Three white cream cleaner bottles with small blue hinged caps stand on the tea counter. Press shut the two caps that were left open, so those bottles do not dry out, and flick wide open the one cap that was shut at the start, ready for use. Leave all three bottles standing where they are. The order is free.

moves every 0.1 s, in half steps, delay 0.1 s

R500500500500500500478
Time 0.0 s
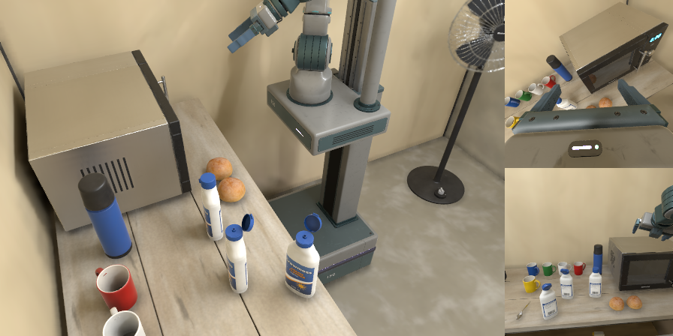C542 R485617507420559487497518598110e554563597

R510504481487504493500
R524510452467510482460
R535516431453516473478
R541520425450518471476
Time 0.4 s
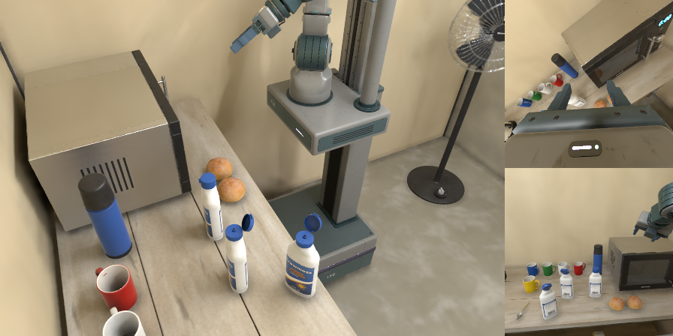C542 R489619499426564480507537593066e554562593

R541522425450520468500
R539524426453522464478
R539524426456524462500
R539528426459526463478
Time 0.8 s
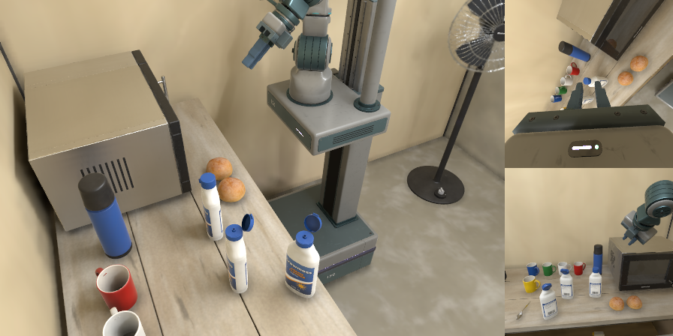C542 R497624483438572468533561572022e552560584

R540530428463530461500
R540532428464532460500
R540532428466532459500
R540534428466532459500
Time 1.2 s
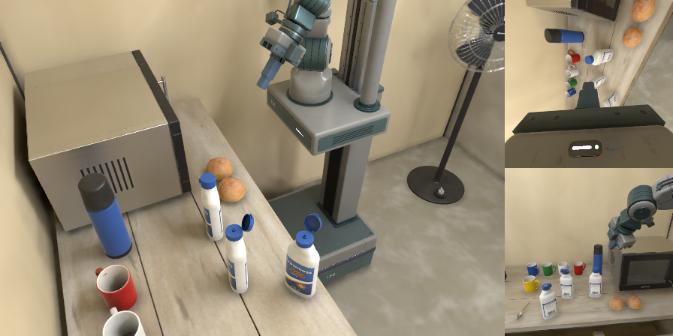C542 R506630467451578461565562544000e550558572

R541536429470534457500
R539538430472536458500
R538540429474538457500
R539542430475538459500
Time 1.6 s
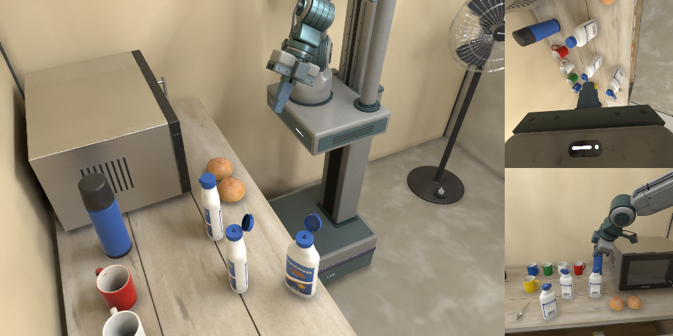C542 R514638452464582455589545511000e547558559

R538542431477538458500
R539544433479540457500
R538546431481542458500
R538548431483542457500
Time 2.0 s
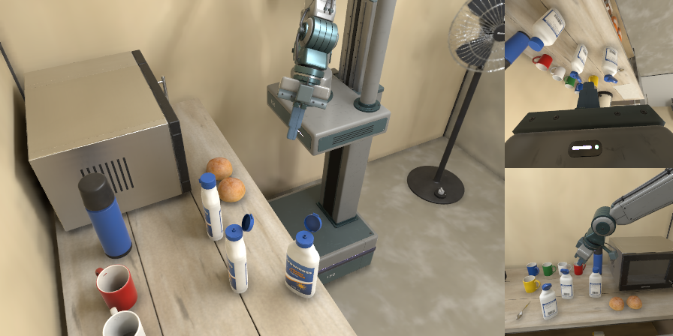C542 R522648438476584451596515478000e545561545

R539550433483542457500
R537550434484542459500e504524432
R537550434486542458500
R537554434487542459500
